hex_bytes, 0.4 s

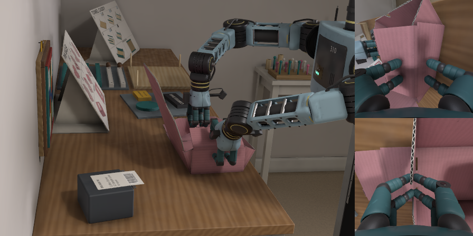R 100 616 1623, 1 100 1, 23 0 -97, 0, tips 18 -8 128, 19 4 127, -19 4 127, -19 -4 126. L 151 587 1396, -16 68 71, 15 73 -67, 41, tips 19 29 113, 19 -28 112, -19 -29 113, -19 28 113. Base. Camera 661, 2 34 94, 100 -6 0

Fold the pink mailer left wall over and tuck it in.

7F680087B7FD7D6805FFF80080080080080A80E8008008008008008007FA7FC8057FD7F6800A2E8008008008008008008008008008008008008007FE7FD
